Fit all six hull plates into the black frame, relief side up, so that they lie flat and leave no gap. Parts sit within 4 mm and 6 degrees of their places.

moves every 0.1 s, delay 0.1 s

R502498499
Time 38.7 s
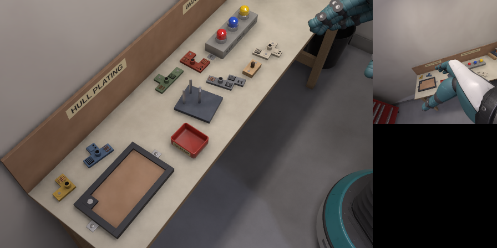C555 R557603359432561460451503587096t515488623i521606624m504606625r487607622l472604602e631642388

Rm500498500
Ri498500500m500481499r500489501l500498501
Ri496500500m500456485r500458494l502476507
Ri495500500m502444462r502436467l506446496
Rm502457456r503448447l507438468
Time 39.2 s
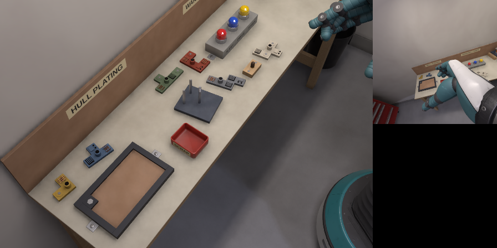C555 R557603359432561460451503587093t515488623i519606624m504585623r487592623l472598605e631642388

Ri498500500m502481468r502477454l504461454
Rr501496475l502487462
Rm500499494r500500493l500501483
Rt500501500i499499500m500500495r500499497l501500495
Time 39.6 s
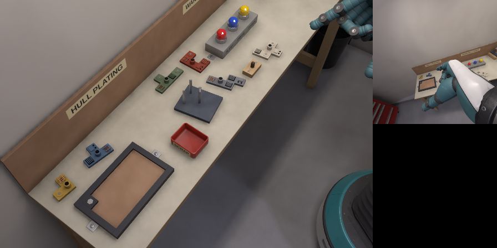C555 R557603359432561460451503587072t515488623i516605624m506544579r490540569l478539563e631642388

R499500500500500501500t500511501i499489501r500500498l501500498
R496503500500501502500t500512501
R488509501501502504500t500515501i500485501l500500499
R480515502501504507500t500513500i500487500
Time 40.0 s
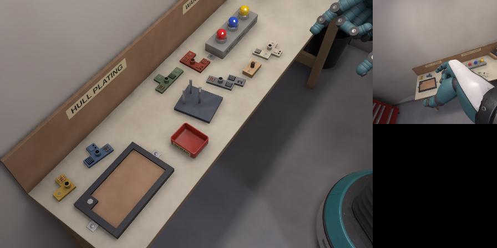C555 R555603359431560460452502588056t515498624i515595625m506544574r490540566l479539560e631643388

R470523504501505511500t500513500i500487500
R463530506502505514500t500513500i500488500
R460536508503505517500t500512500i500488500
R460539509504504518500t500510500i500488500
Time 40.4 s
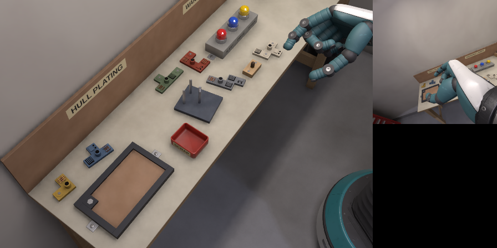C555 R542613362420550466457494590033t515514624i515579625m506544574r490540566l479539560e631652389

R463540511504503519500t500509500i500495500
R465540513505502519500t500507500i500495500
R468541515506501519500t500502499i500495499
R471540517507499519500t501512497i502483496m500500497r500501498l500501498
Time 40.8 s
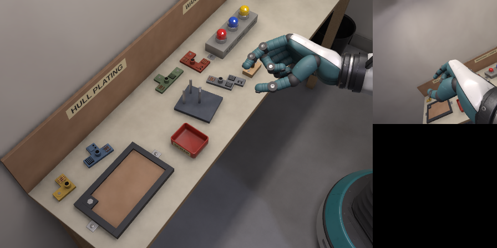C555 R529626366410533471463481591019t515523624i515571625m506544574r490540566l479539560e632668394

R473540520507497519500t500504499i500495499m501500500r500501500l501500500
R475540523508495519500t501513497i502490497m500500498r500501498l501500498
R477539525509493518500t500499501i500503501m500500501r500500501l500500501
R479538528511491516500t499495502i499507502m500500501
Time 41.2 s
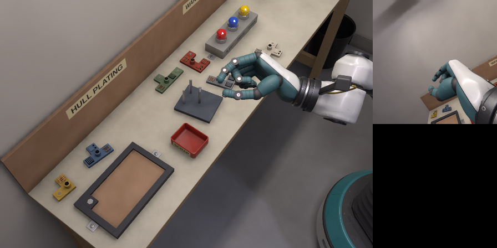C555 R516643374405511470468462587003t516533622i517559623m506543573r490541565l479539558e633681403

R480538531512488514500m500500502
R482537534513486512500
R485536536513484509500t500498500
R487534538514483506500
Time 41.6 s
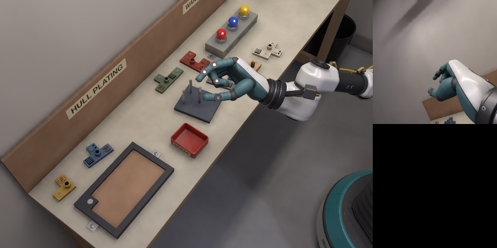C555 R508658386410500456463443573014t515527625i515567625m506543574r490541566l478539560e633690417

R490532539515482502500
R493531541516481499500
R497524535513484497500e495498538
R500515524509489497500e498499519
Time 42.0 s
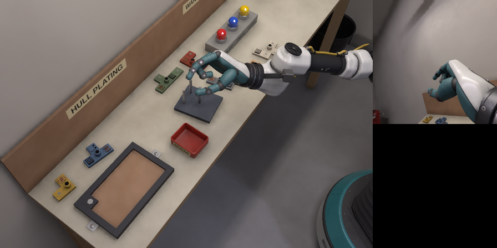C555 R504670399421507439452431554014t515526624i515567625m506543574r490541566l478539560e631693436

R502507513506493496500e500500507
R502505510505495496500
R502504511504496497500
R503505512504496497500
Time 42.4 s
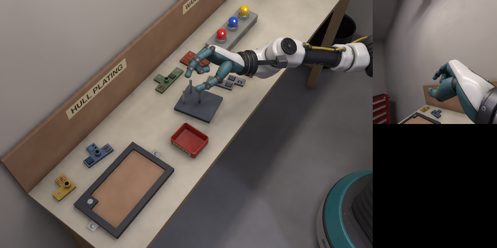C555 R504677407431519430442429539015t515526624i515567625m506543574r490541566l478539560e630693442

R503505512504495497500
R504509518507492494500
R506514528511489489500
R510518535515487484500
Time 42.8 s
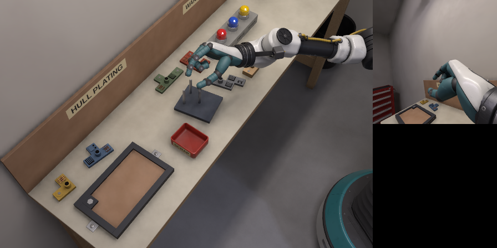C555 R505681413438528427435430529015t515526624i515567625m506543574r490541566l478539560e630692447

R514520537516488481500
R517519536517489480500
R520517534517491479500
R523515533517493478500
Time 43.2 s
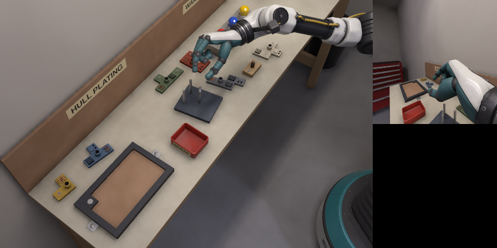C555 R510690427460556427416445504015t515526624i515567625m506543574r490541566l478539560e629688458

R525514532517495477500
R527512533516497476500
R528509533516498477500
R528506531515500479500
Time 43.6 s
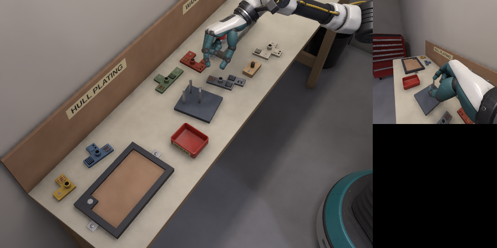C555 R520697440485579440404474490015t515526624i515567625m506543574r490541566l478539560e629685465

R524503525513501482500
R519501518509502487500
R513499512506501491500
R508499507503501495500
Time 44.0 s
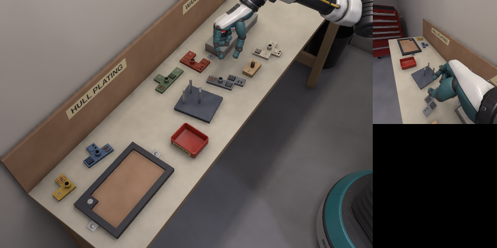C555 R528699450501588452401495489015t515526624i515567625m506543574r490541566l478539560e628682468

hold
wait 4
R503497498
hold
R503497498
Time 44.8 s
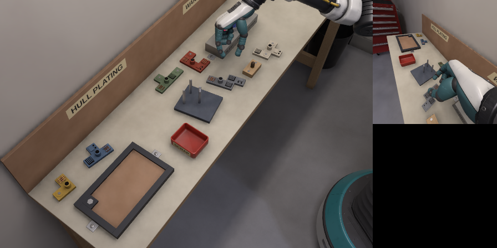C555 R530700452504589454401500490015t515526624i515567625m506543574r490541566l478539560e628681468

hold
hold
R499508502
R496520506501499500500
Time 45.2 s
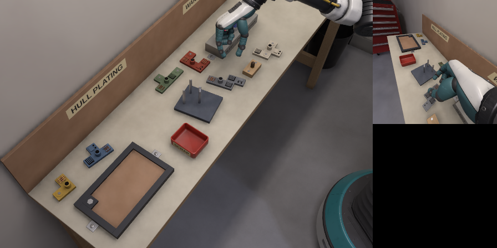C555 R530699452504589454401500490015t515526624i515567625m506543574r490541566l478539560e629682468

R492536510
R490542512
R492538510
R495526507
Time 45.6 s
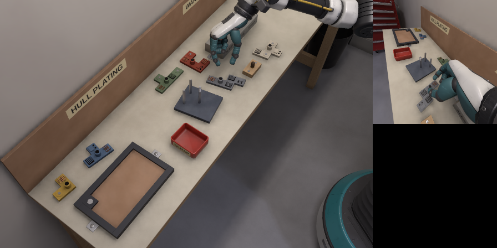C555 R527711455505589455401500489015t515526624i515567625m506543574r490541566l478539560e627681466

R499513503
hold
hold
hold
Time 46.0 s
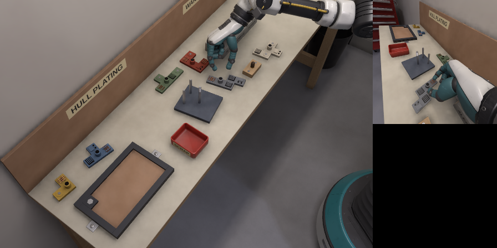C555 R525719457505589455401500489015t515526624i515567625m506543574r490541566l478539560e625679464

R501507492
R499516486
R500522486
R500518493
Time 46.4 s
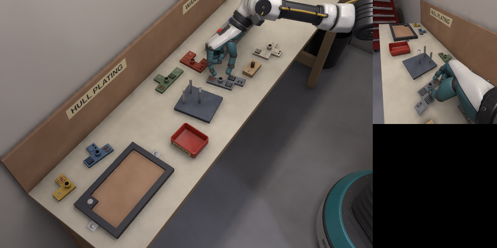C555 R525723454505589455401500489015t515526624i515567625m506543574r490541566l478539560e625679463

R502511498
hold
hold
Rt500505500i500495500
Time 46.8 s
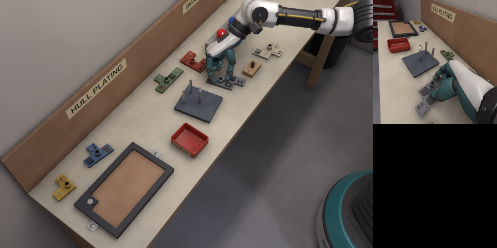C555 R524728453505589455401500489015t515526624i515567625m506543574r490541566l478539560e624679460

hold
Ri500495500
Rt500504500i500501500
Rt500504500
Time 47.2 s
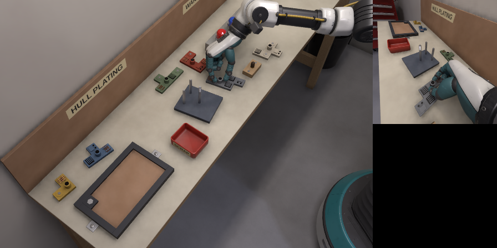C555 R525728453505589455401500489008t515530624i515563625m506543574r490541566l478539560e624679460

Rt500504500
Rt500504500
Rt500504500
Rt500504500
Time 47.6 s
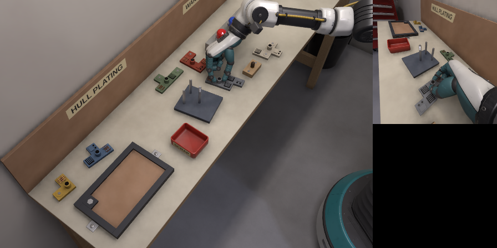C555 R524728453505589455401500489005t515535624i515565626m506544574r490541566l478539560e624679460

Rt500504500
Rt500501499i500497499
Rt500505498i500492498m500500498r500500498l501500499
Rt500502499i500494499m500500497r500500497l501500497
Rt500503499m500500497
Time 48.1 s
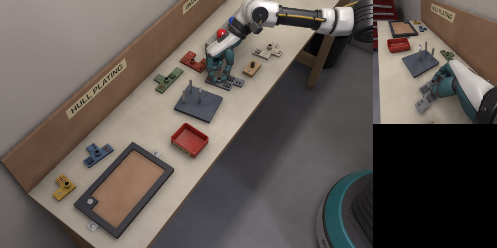C555 R524728453505589455401500489002t515537624i515564625m506544573r490541565l479539559e624679460

Rt500504499m500500497r500500497
Rm500500497l500500498
Rt501506499m500500497r500501498
Ri501495499m500500497r500501498l500501498
Rt501506498
Rt500506498r500501498
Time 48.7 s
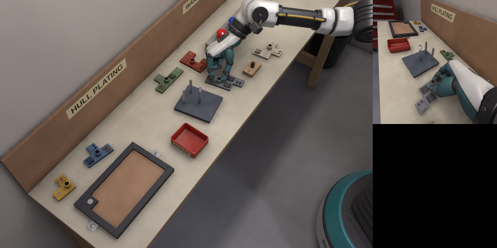C555 R524728453505589455401500489002t515537625i515564626m507544568r490541561l479540555e624679460

Ri501494498m500500499l500500499
R503497499
Rm500500499
hold
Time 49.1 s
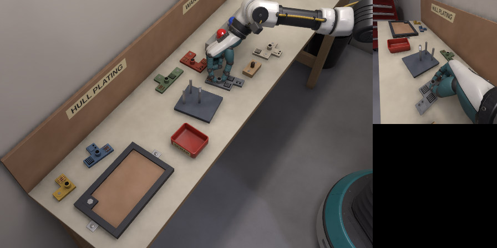C555 R525728453505589455401500489002t515537624i516564625m507544567r490542559l478540554e625679461

Rt501506498m500500499r500500499l500501499
Rt501507498i501493499
Rt500503499i500497499
Rt499500500i500500499r500500501l500499501
Rt500498500i500502500m500500501r500500501l500499501
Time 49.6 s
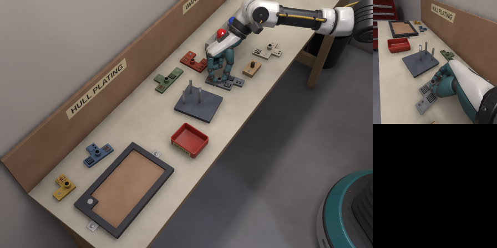C555 R525728453505589455401500489002t515537624i516564626m507544566r490542558l478541553e625680461

Rt500496500i500504500
Rt500489500i500506500m500500502r500500502l500500501
Ri500504500m500501503r500498503l500500502
Rt500493500i499500500m500500506r500498504
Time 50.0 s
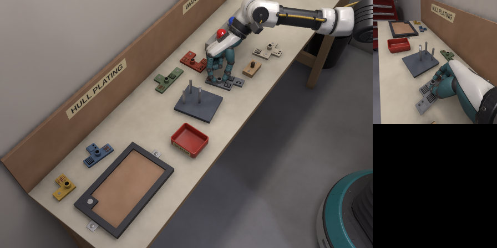C555 R525728453505589455401500489006t515534624i515567625m507544567r490542559l478540554e625680461

Ri500498500r500498503
Rm500500502r500500502l501500502
Ri500499500m499500502r500500502
hold
Rr500500502l500500502
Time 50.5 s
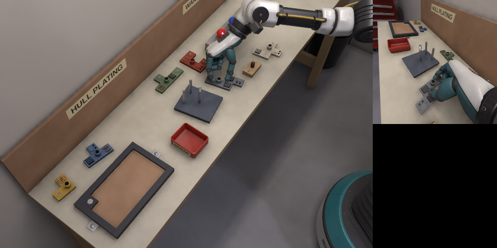C555 R525728453505589455401500489015t515526624i515568625m506544573r490540564l479540557e625680461

Rm500500501
R502496499
R502488499l500499501
R502480499
R503476500
R503479499
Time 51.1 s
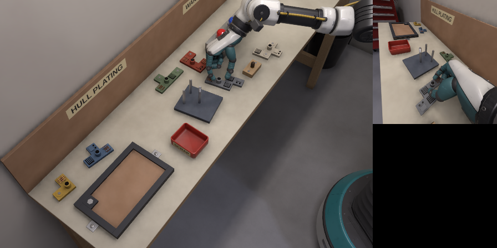C555 R525724453505589455401500489015t515526624i515568625m506543574r490540566l478539559e625680461

R503485499
hold
hold
hold
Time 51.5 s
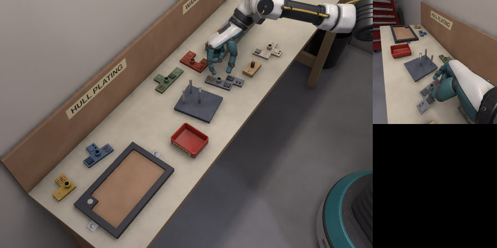C555 R525719453505589455401500489015t515526624i515568625m506543574r490540566l478539559e625680462

hold
R502498501500504500500
R502498504500508500500
R503499506500512500500
R503498508500514500500
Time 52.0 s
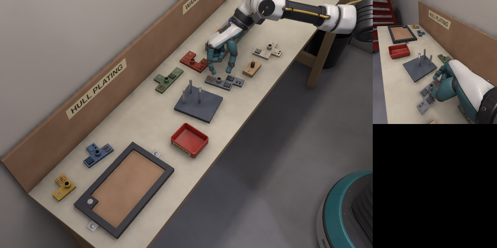C555 R525719453504589455400500492015t515526624i515568625m506543574r490540566l478539559e627682463

R503498506500512500500
R503498504500508500500
R502498501500504500500
hold
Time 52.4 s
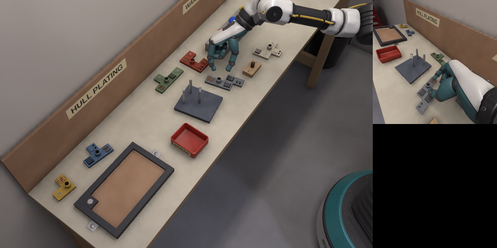C555 R525719456496589455400500508015t515526624i515568625m506543574r490540566l478539559e631687465

hold
hold
R499507493
R497515487
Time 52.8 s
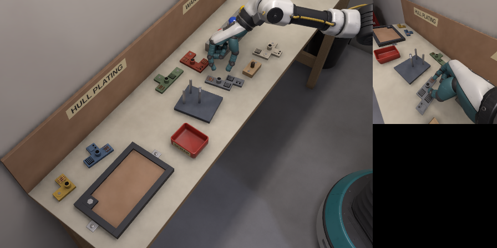C555 R525719456496589455400500510015t515526624i515568625m506543574r490540566l478539559e631687465

R497521487
R499518492
R501511498
R502504499
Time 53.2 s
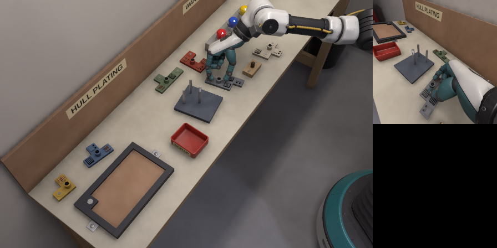C555 R523727453496589455400500510015t515526624i515568625m506543574r490540566l478539559e630688461

hold
Rt500505500i500496500
hold
Ri500495500
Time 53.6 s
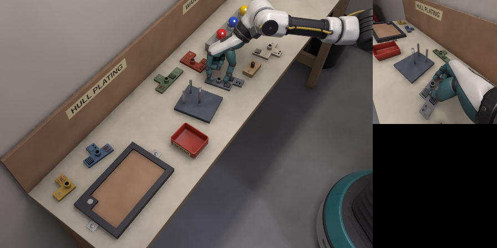C555 R523727453496589455400500510014t515526625i515567625m506543574r490540566l478539559e630688461

Rt500505500i500495500
Rt500505500i500495500
Ri500495500
Rt499505500i500495500
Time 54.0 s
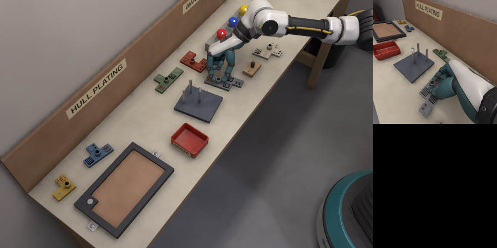C555 R523728453496589455400500510007t516531625i515562626m506544574r490540566l478539559e630688461

Rt499501499i500498499
Rt500506498i501495498m500500499r500500499l501500499
Rt501510497i502491497m500500497r500500497l501500497
Rt501511497
Ri501491497m500500497r500500497
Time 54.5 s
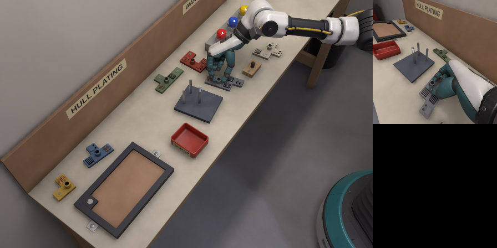C555 R524728453496589455400500510004t515533624i516560625m506544573r490540565l479539558e630688461

Ri501490497m500500497r500500497l501500498
Rm500500497l501501498
Rm500500497r500500497l500501498
Rm500500497r500500497l500500498
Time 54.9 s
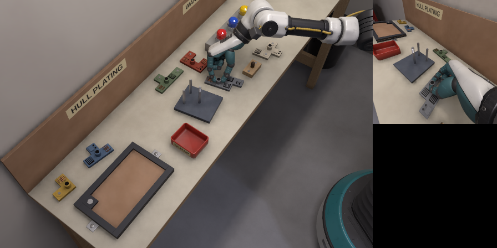C555 R523728453496589455400500510003t515534624i516559625m506544569r491540561l479540555e630688461

R503490499500502500500
R504477498500504500500m500500497r499501498l500500498
R508468496500510500500
R513467494500519500500
